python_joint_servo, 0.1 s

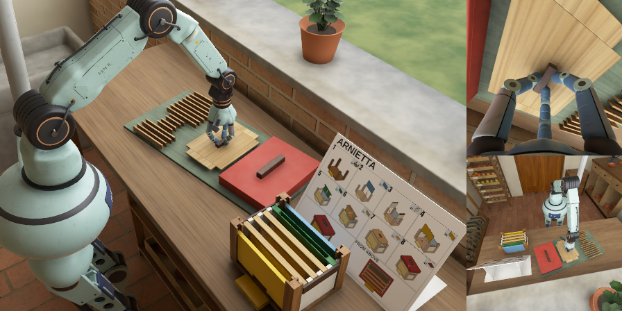R joints -16 49 94 -3 32 -98, 512 148 49, 1 0 -100, -44 90 0, 20, tips 0 -13 150, 16 12 148, -16 12 148. Torso joints 314. Base. Camera 81 -1082 1131, 27 70 -66, 93 -36 0
arm.servo_j([-0.275, 0.862, 1.642, -0.045, 0.554, -1.711])
arm.gripper.move(0.020)
arm.move_thumb(0.000, -0.013, 0.150)
arm.move_index(0.016, 0.012, 0.148)
arm.move_middle(-0.016, 0.012, 0.148)
torso.move(0.314)
base.move(0.000, 0.000, 0.000)

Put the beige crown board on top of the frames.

arm.servo_j([-0.274, 0.840, 1.649, -0.042, 0.568, -1.714])
arm.gripper.move(0.005)
arm.move_thumb(0.000, 0.015, 0.133)
arm.move_index(0.005, -0.009, 0.138)
arm.move_middle(-0.006, -0.009, 0.138)
